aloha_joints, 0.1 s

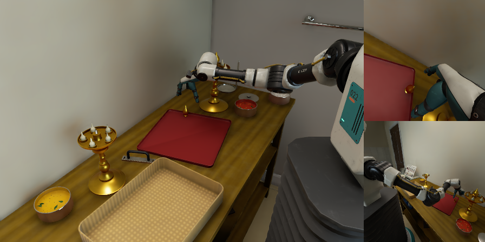R joints 14 57 71 37 -58 30, 442 -683 109, 0 0 -100, 76 -65 0, 96, tips 15 -12 123, 23 106 124, 6 106 126, -10 40 66, -21 39 59. Torso joints 361. Base. Camera 423 505 728, 4 -84 -54, -100 -3 -2
[0.240, 0.987, 1.235, 0.647, -1.012, 0.516, 1.00, 0.015, -0.012, 0.123, 0.023, 0.106, 0.124, 0.006, 0.106, 0.126, -0.010, 0.040, 0.066, -0.021, 0.039, 0.059, 0.361, 0.000, 0.000, 0.000]

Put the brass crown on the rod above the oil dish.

[0.249, 0.977, 1.222, 0.639, -1.009, 0.507, 0.89, 0.015, 0.004, 0.125, 0.023, 0.095, 0.125, 0.006, 0.096, 0.126, -0.010, 0.040, 0.066, -0.021, 0.039, 0.059, 0.361, 0.000, 0.000, 0.000]
